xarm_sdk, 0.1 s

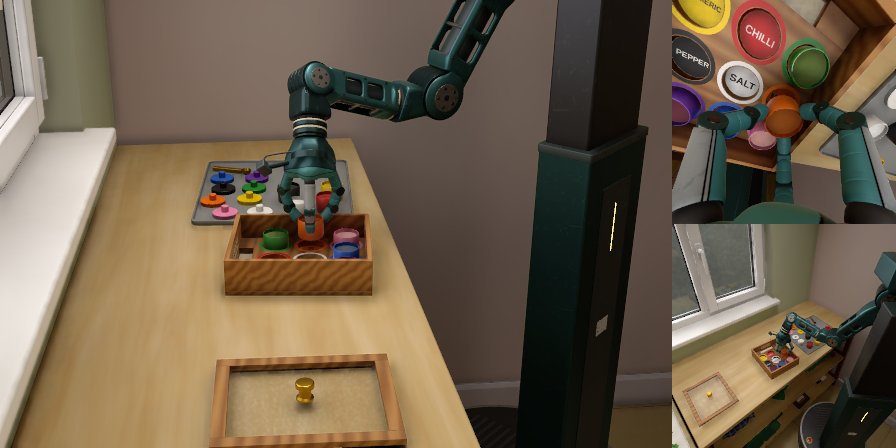R 208 433 72, 7 -8 -99, 65 -76 10, 41, tips 0 -29 152, 25 14 152, -24 14 152. Base. Camera -879 1620 710, 61 -70 -37, -76 -65 0
arm.set_servo_cartesian([207.7, 432.7, 72.2, 174.0, -0.2, 40.5])
arm.set_gripper_position(234)
arm.move_thumb(0.0, -29.2, 151.9)
arm.move_index(24.9, 14.4, 151.8)
arm.move_middle(-24.2, 13.9, 151.8)
base.move(0.0, 0.0, 0.0)

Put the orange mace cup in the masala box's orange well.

arm.set_servo_cartesian([207.7, 432.8, 69.1, 174.0, -0.2, 40.5])
arm.set_gripper_position(148)
arm.move_thumb(0.0, -18.7, 148.3)
arm.move_index(12.9, 5.9, 146.7)
arm.move_middle(-12.6, 5.9, 146.8)
base.move(-0.3, 0.0, 0.0)
